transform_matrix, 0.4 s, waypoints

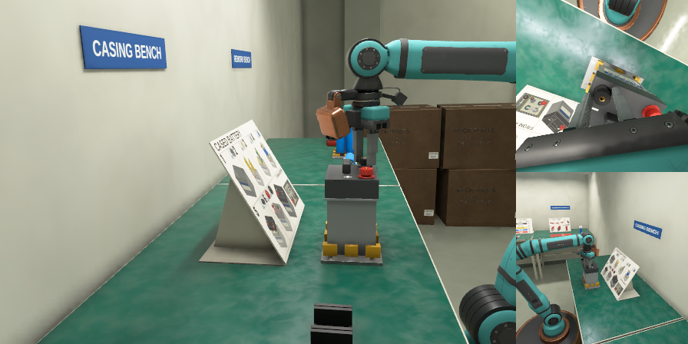R 375 44 197, 0 -1 -100, -64 77 0, 36. Camera 350 1092 403, 25 -94 -22, -97 -25 -4
matrix: -0.768 -0.640 0.001 0.375 -0.640 0.768 -0.005 0.044 0.002 -0.005 -1.000 0.197; gripper: 0.036

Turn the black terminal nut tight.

matrix: 0.221 -0.975 -0.004 0.375 -0.975 -0.221 -0.002 0.045 0.001 0.004 -1.000 0.197
